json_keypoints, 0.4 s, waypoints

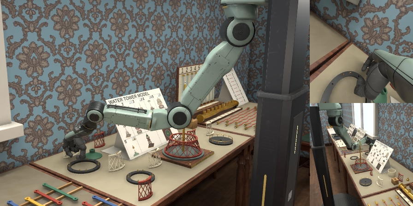R 643 373 784, 0 0 -100, 100 1 0, 15, tips 23 33 129, 23 80 130, 8 52 90, -13 49 80. Base. Camera -461 1250 1348, 59 -78 -22, -80 -60 1
{"arm": {"points": [643.2, 373.5, 903.7, 625.8, 373.1, 783.7, 660.4, 373.4, 783.7], "thumb": [22.5, 32.5, 128.7], "index": [23.2, 80.2, 130.3], "middle": [7.9, 52.3, 89.8], "ring": [-13.4, 48.7, 79.9]}, "base": [0.0, 0.0, 0.000]}

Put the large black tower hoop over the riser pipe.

{"arm": {"points": [647.8, 371.5, 875.7, 630.5, 371.7, 755.7, 665.4, 372.0, 755.7], "thumb": [22.7, 32.5, 128.9], "index": [23.2, 80.3, 130.4], "middle": [7.9, 52.3, 89.9], "ring": [-13.4, 48.8, 80.2]}}
